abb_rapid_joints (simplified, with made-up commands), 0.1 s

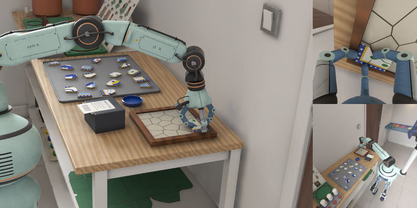R joints 111 71 42 9 62 -105, -311 -687 24, -10 -14 -99, 98 -18 -7, 38, tips 0 -27 133, 24 16 133, -22 13 131. Torso joints 144. Base. Camera -1663 16 813, 84 -33 -42, -35 -94 4
MoveAbsJ [111.2,70.6,41.9,9.4,62.5,-104.6], v10, fine, tool0;
g_MoveTo 37.7;
Set_thumb [0.0,-27.2,133.2];
Set_index [23.6,15.5,132.9];
Set_middle [-21.8,12.6,131.2];
Set_torso [144.1];
Set_base [0.0,0.0,0.0];

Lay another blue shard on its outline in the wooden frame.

MoveAbsJ [111.3,70.2,41.8,9.4,63.0,-104.6], v30, fine, tool0;
g_MoveTo 47.3;
Set_thumb [0.0,-31.8,132.7];
Set_index [28.6,17.5,133.9];
Set_middle [-26.8,15.6,131.2];
Set_base [0.0,0.1,0.0];
